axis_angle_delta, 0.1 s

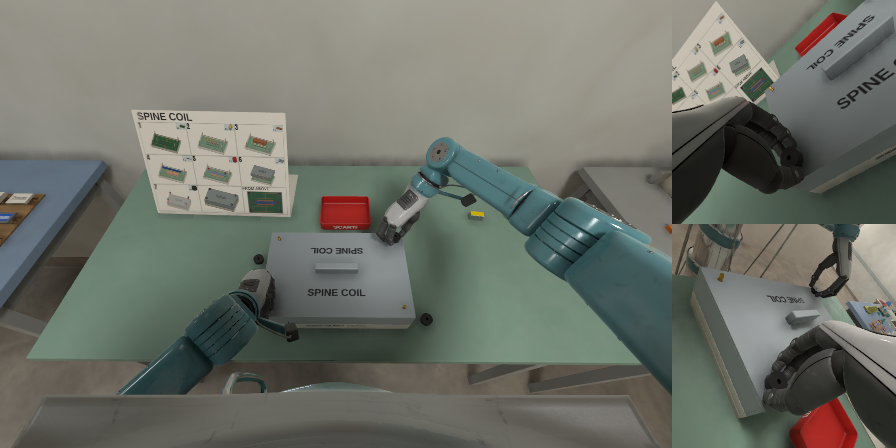R 482 -149 104, 0 0 -100, -48 88 0, 23, tips 16 27 125, 24 65 126, 7 64 125. L 309 147 104, 0 0 -100, -99 -11 0, 22, tips 14 -27 124, 24 -64 126, 6 -63 125. Base. Head 0 53. Camera 101 0 667, 60 0 -80, 0 -100 0

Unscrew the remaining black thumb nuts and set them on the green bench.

right rotation: 0.00 0.00 -1.00 11.0; gripper: 2.6; thumb: 0.1 -0.1 0.0; index: 0.0 0.3 0.0; middle: 0.0 0.3 0.0
left position: 0.0 -0.1 0.0; rotation: 0.00 0.00 -1.00 11.0; gripper: 2.5; thumb: 0.0 0.1 0.0; index: 0.0 -0.2 0.0; middle: 0.0 -0.3 0.0
base: 0.0 0.0 0.0
